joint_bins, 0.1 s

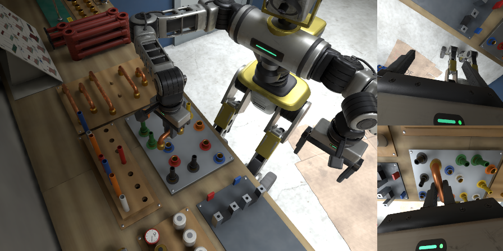R joints 96 21 -83 84 -85 100 66, 475 -67 976, -1 0 -100, -5 -100 0, 14. L joints 110 75 -81 122 -69 111 -129, 320 310 1043, 0 0 -100, 0 -100 0, 110. Torso joints 352. Base. Camera 827 283 1682, -46 -37 -81, -66 75 4

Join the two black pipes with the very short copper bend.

126 117 126 117 126 125 139 0 128 128 128 128 128 128 128 255 128 128 128 128
